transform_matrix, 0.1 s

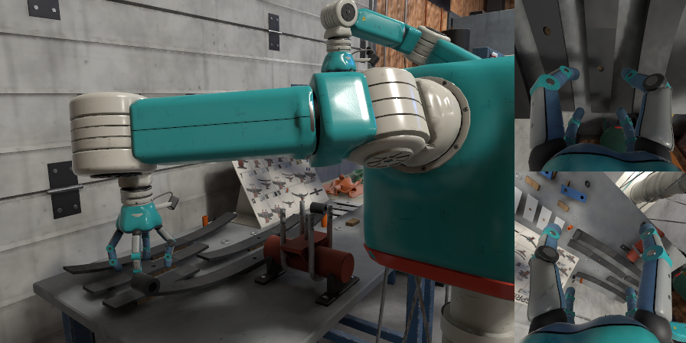R 398 -132 371, 0 0 -100, 0 100 0, 126, tips 0 -73 123, 72 0 123, 0 72 123, -72 0 123. L 500 375 71, 0 -1 -100, -58 -81 1, 79, tips 0 47 123, 46 0 123, 0 -46 123, -46 0 123. Base. Camera -200 705 381, 72 -67 -17, -68 -73 -3
right matrix: -1.000 0.002 -0.001 0.398 0.002 1.000 0.001 -0.132 0.001 0.001 -1.000 0.371; gripper: 0.126; thumb: 0.000 -0.073 0.123; index: 0.072 0.000 0.123; middle: 0.000 0.072 0.123; ring: -0.072 0.000 0.123
left matrix: 0.812 -0.584 0.000 0.500 -0.584 -0.812 -0.007 0.375 0.003 0.006 -1.000 0.071; gripper: 0.079; thumb: 0.000 0.047 0.123; index: 0.046 0.000 0.123; middle: 0.000 -0.046 0.123; ring: -0.046 0.000 0.123
base: 0.000 0.000 0.000

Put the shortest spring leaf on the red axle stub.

left matrix: 0.807 -0.591 -0.001 0.499 -0.591 -0.807 -0.007 0.376 0.003 0.006 -1.000 0.062; index: 0.047 0.000 0.123; middle: 0.000 -0.047 0.122; ring: -0.047 0.000 0.123
